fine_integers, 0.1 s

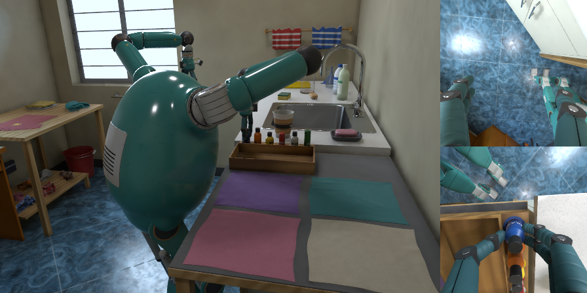R 328 0 74, -1 0 -100, 73 68 -1, 26, tips 0 -21 146, 12 22 147, -12 22 146. L 319 454 206, 0 0 -100, 0 -100 0, 126, tips 0 75 145, 12 -74 147, -12 -74 147. Base. Camera -469 -1082 524, 49 80 -35, 84 -54 -4
32809,-29,7407,-12468,-28700,42,2556,0,-2107,14598,1151,2152,14666,-1152,2167,14637,31881,45447,20584,31413,-4,1,12610,0,7513,14545,1152,-7408,14653,-1151,-7408,14653,0,0,0

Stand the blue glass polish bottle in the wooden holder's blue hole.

32810,-32,7433,-12469,-28699,39,2934,0,-2307,14598,1151,2452,14666,-1151,2467,14637,31870,45441,20560,31409,-12,9,12610,0,7513,14545,1152,-7408,14653,-1151,-7408,14653,-4,-3,0
